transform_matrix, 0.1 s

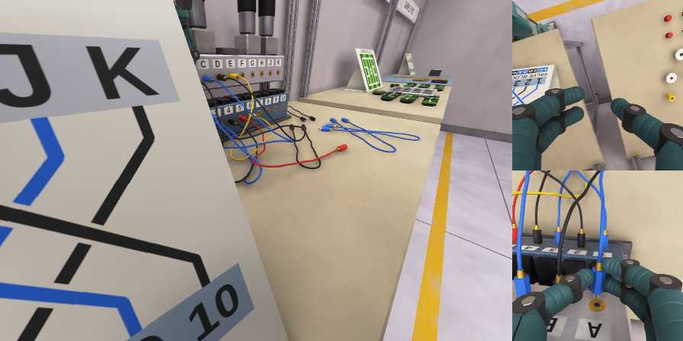R 575 -257 171, 4 -9 -100, -12 99 -9, 7, tips 0 -12 145, 12 11 146, -12 12 146. L 264 454 362, -1 1 -100, 30 95 1, 27, tips 0 22 146, 12 -21 147, -12 -21 147. Base. Head -46 32. Camera 171 -65 207, 59 -61 -52, -72 -70 0
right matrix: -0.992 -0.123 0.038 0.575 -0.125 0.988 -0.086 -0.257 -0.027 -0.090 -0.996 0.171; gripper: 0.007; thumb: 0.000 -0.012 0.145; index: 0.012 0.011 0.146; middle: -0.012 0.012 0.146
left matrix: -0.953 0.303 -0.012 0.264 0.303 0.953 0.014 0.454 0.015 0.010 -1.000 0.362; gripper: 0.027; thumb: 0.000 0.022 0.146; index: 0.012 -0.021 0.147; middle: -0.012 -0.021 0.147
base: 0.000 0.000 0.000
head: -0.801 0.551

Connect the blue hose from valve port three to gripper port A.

right matrix: -0.990 -0.137 0.035 0.582 -0.139 0.987 -0.086 -0.256 -0.022 -0.090 -0.996 0.172; gripper: 0.000; thumb: 0.000 0.006 0.136; index: 0.012 0.000 0.141; middle: -0.012 -0.002 0.141
left matrix: -0.953 0.303 -0.012 0.264 0.303 0.953 0.014 0.454 0.016 0.010 -1.000 0.362; index: 0.012 -0.021 0.146; middle: -0.012 -0.022 0.146
